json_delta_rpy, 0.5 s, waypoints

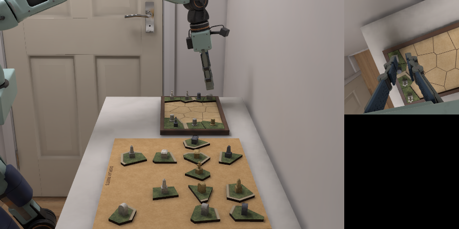R 723 216 85, 19 -6 -98, -25 -97 1, 23. Base. Camera 331 -1270 553, 16 92 -36, 99 -17 1

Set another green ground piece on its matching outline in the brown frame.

{"arm": {"position": {"x": -55.9, "y": -193.9, "z": 7.0}, "rotation": {"roll": 3.1, "pitch": 10.8, "yaw": 17.5}}, "base": {"forward": -0.1, "left": -0.2, "turn_left": 0.0}}
